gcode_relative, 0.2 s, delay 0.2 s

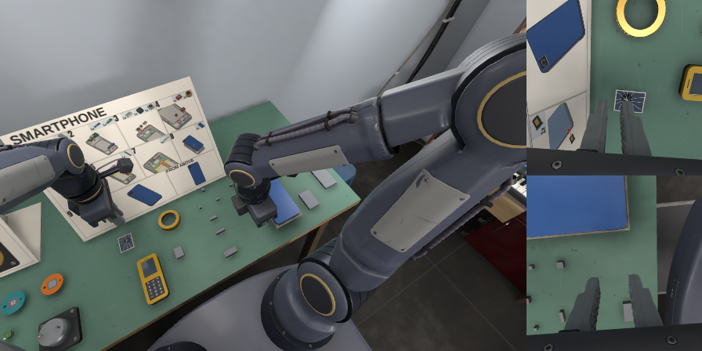R 270 -154 98, 1 -5 -100, -100 0 -1, 28. L 441 140 87, 0 -1 -100, -100 0 0, 12. Base. Camera 35 -36 638, 50 -29 -82, -50 -87 0

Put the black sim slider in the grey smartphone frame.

G4 P0
